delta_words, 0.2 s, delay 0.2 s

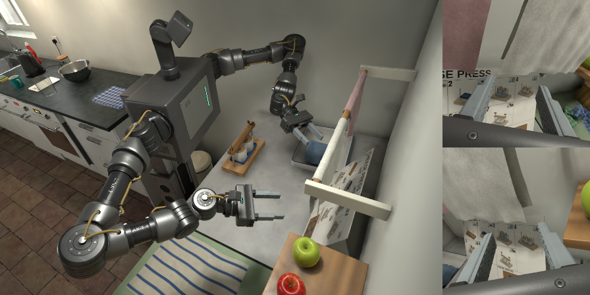R 68 649 460, 98 20 2, 0 13 -99, 55. L 233 649 728, 42 20 -88, -88 -13 -45, 53. Base. Camera 1026, -10 66 75, 99 14 0

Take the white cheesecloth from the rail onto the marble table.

R right 28 down 13 away 17 tipnear 1 ccw 2 tipright 3 open 28 L right 6 down 14 near 28 tipnear 2 cw 2 tipright 3 open 29 B500500500
